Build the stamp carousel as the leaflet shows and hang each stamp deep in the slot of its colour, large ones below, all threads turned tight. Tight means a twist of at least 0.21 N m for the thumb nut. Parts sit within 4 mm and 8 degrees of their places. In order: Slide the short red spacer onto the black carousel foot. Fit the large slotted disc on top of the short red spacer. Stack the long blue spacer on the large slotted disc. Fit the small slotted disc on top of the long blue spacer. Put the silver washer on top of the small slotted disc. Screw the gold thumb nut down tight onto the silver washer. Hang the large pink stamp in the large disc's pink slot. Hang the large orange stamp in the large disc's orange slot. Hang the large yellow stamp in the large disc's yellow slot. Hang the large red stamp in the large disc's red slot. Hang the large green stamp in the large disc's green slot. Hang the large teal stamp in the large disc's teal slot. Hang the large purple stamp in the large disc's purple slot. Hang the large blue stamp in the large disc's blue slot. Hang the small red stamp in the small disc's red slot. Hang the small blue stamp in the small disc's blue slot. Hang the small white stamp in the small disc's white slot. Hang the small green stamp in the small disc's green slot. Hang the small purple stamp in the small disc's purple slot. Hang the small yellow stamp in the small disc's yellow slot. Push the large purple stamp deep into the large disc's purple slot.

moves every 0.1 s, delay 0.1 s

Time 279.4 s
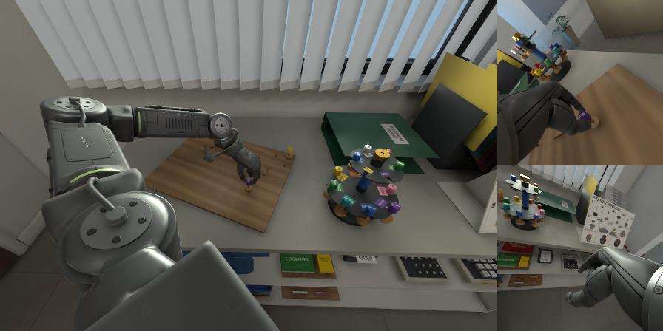C545 R618589233478596515556500583026t513513604i513566606m505537562r492534556l482533550e591554137 L499625357500600500405500531007t512475605i513448606m506463562r492466555l482467550e419556331 E549545

Lt501492498i501507498r500500498
Lm500500497r500500498l501500498
Lm500500497r500500498
L503491499r500500498l500499498
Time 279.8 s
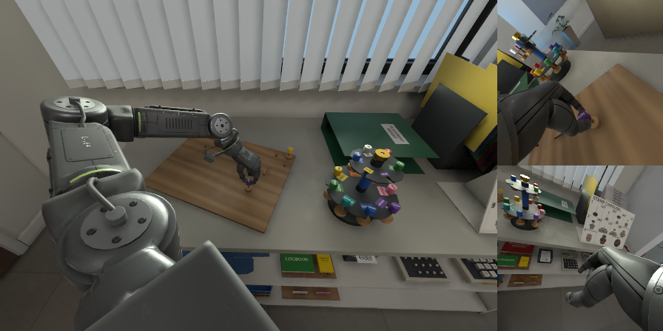C545 R618589233478596515556500583026t513513604i513566606m505537562r492534556l482533550e591554136 L499625357500600500405500531006t513474604i513449605m506463559r492466552l482467547e419556330 E549545

L511478497i501508498m500500498r500499498
L525467495
L541463492
L553464489
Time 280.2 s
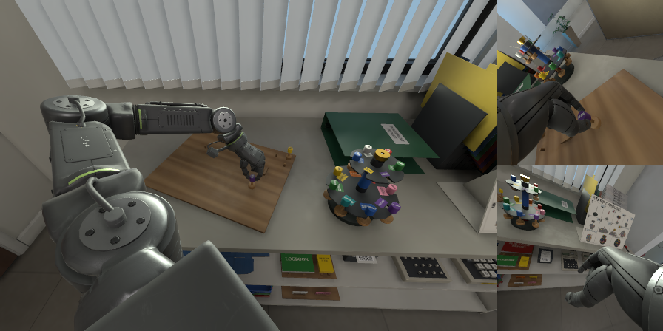C545 R618589233478597515556500583026t513513604i513566606m505537562r492534556l482533550e591554136 L504619356500600500405500531006t513474604i513449605m506463556r492465550l482466546e420556331 E549545

L560466487
Re500500501 L563467485e542495526
L563467482
L561467478
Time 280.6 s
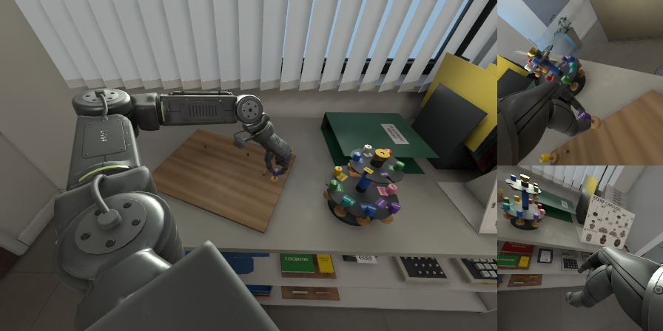C545 R618589233478597515556500583026t513513604i513566606m505537562r492534556l482533550e590554136 L522609352499600500405500531006t513474604i513449606m506463556r492465550l482466546e429556338 E549545

L559468472
L557468467
L555468462e549487514
L552469458e549484511
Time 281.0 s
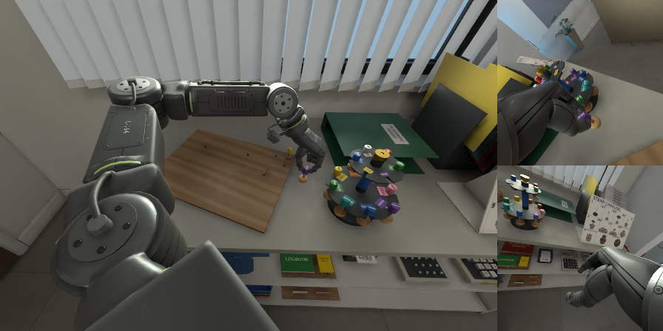C545 R618589233478597515556500583026t513513604i513566606m505537562r492534556l482533550e590554136 L540599344499600500405499531006t513474604i513449606m506463556r492465550l482466546e444553344 E549545

L549470454e550481508
L548472452
L549473452
L553478458
